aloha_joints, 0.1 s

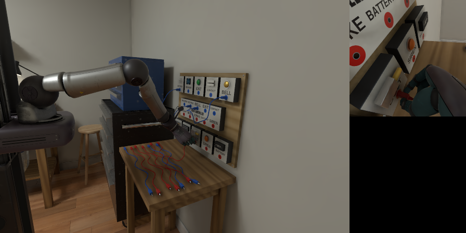R joints 21 77 46 80 56 -54 7, 747 10 88, 70 27 -67, 13 -96 -24, 2, tips 15 36 124, 16 62 126, 7 45 63, -10 43 56, -22 42 51. Torso joints 729. Base. Camera 199 -785 456, 46 86 -23, 88 -46 4
[0.368, 1.340, 0.794, 1.391, 0.974, -0.939, 0.115, 0.02, 0.015, 0.036, 0.124, 0.016, 0.062, 0.126, 0.007, 0.045, 0.063, -0.010, 0.043, 0.056, -0.022, 0.042, 0.051, 0.729, 0.000, 0.000, 0.000]

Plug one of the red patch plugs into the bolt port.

[0.419, 1.281, 0.798, 1.558, 0.896, -0.948, 0.179, 0.06, 0.015, 0.033, 0.123, 0.016, 0.064, 0.125, 0.007, 0.045, 0.063, -0.010, 0.042, 0.056, -0.021, 0.041, 0.052, 0.729, 0.000, 0.000, 0.000]
